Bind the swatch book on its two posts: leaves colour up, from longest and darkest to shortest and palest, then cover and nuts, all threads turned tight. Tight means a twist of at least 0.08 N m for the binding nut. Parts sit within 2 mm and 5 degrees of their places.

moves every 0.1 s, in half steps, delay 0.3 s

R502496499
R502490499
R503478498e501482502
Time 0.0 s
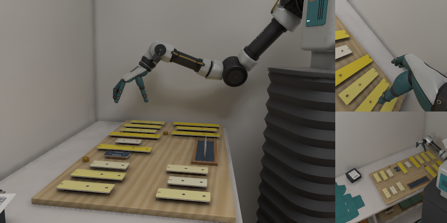C511 R466551555500600500402500480096t515488623i521606624m504606625r487607622l472604602e567520555

R503470498e501470502
R502472499e500470500
R503488498e500486500
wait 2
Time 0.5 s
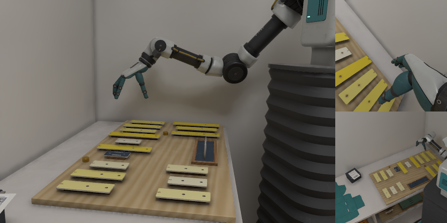C511 R466547555500600500402500480096t515488623i521606624m504606625r487607622l472604602e567517555

hold
hold
hold
Rr500499500
Ri501500500m501500500r500480501l501492504
Ri502500500m502500500r501448487l503463506
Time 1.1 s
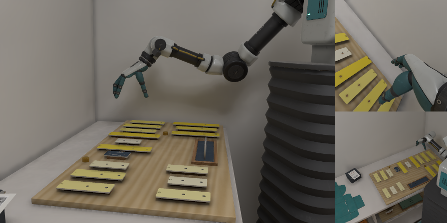C511 R466546555500600500402500480096t515488623i521606624m504606625r487607622l472604602e567515555

Rr502437457l507439486
Ri502500500r502458447l506446460
Rr502486460l505473455
Rr501499487l501496473
Rr500500498l500500491
Rr500500498
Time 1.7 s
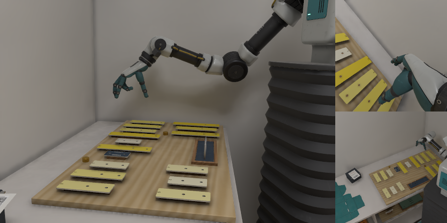C511 R466546555500600500402500480096t515488623i523605624m506606625r489545595l476552600e567515555

Rl500500498 B497506501
B491515502
Rr500500498l500500498 B484526503
R510490490r500500499l500500498 B480534504
B476540505
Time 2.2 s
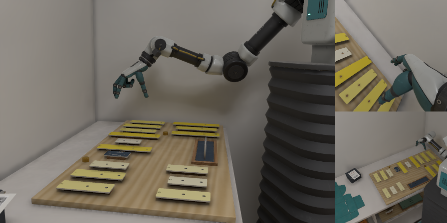C511 R466546555500600500402500480096t515488623i524605624m506606625r490540568l479538563e568515554

B475541505
B475541505
B478537505
B482531504
B487522503
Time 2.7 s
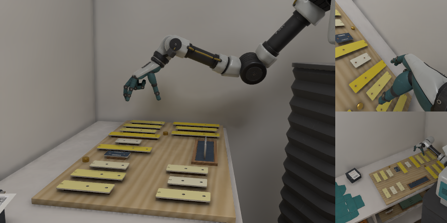C511 R481546534500600500402500478096t515488623i524605624m506606625r490540566l478539560e582515537

B494510501
hold
hold
hold
hold
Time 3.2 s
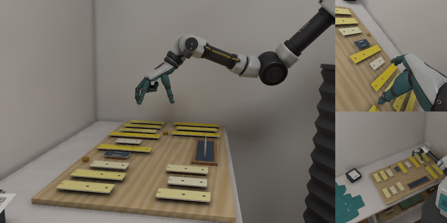C511 R492546520500600500403500477096t515488623i524605624m506606625r490540566l478539560e592515524

hold
hold
hold
hold
hold
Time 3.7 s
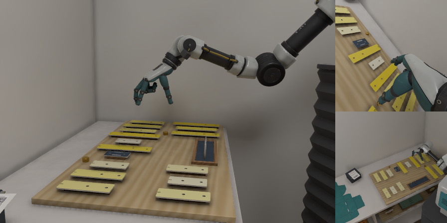C511 R491546521500600500403500477096t515488623i524605624m506606625r490540566l478539560e592515524

R504496503500502500500t500501500i500499500m500499500
R518496511500514500500t500512501i500485501m500488500
R534496524500530500500
R550496541500544500500t500514501i500487500m500488500
R562496553503556501500t500511500i500489500m500488500
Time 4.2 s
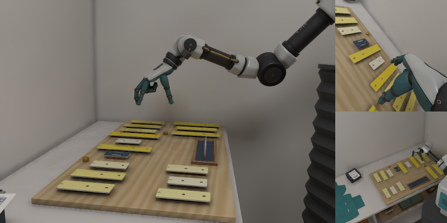C511 R491546522500600500403500478096t515488623i524605624m506606625r490540566l478539560e592515524

R566498557503560501500t500512500i500495500m500488500
R566496557500562500500t500506500i500495500m500494500
R565496555500562500500t500505500i500497500m501495500
R565498555502562499500t500507500i500495500r500500499
R565498555502562499500t500502500i500498500m500497500r500500499
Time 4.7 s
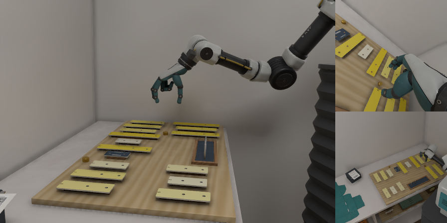C511 R505546533500600501402500520063t515507624i524584625m506586625r490540566l478539560e606519533

R565496555502560499500t500509499i499495500m500495499r500500499l501501499
R567498554502560499500t500498500i500501500m500499500r500500501l501500500
R566502552500562500500i500501500m500501500r500500501
R566514552500562500500
R566526552502562499500
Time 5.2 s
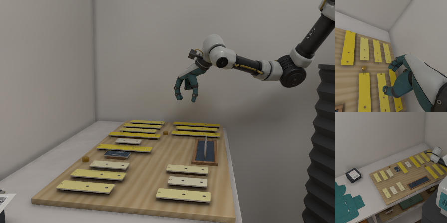C511 R523546549500600501430499571050t515515624i524580625m506580625r490540565l479539559e618517544

R562544550502560499500
R558556543500554500500
R552560535500546500500
R540554526500536500500
R530544517500526500500
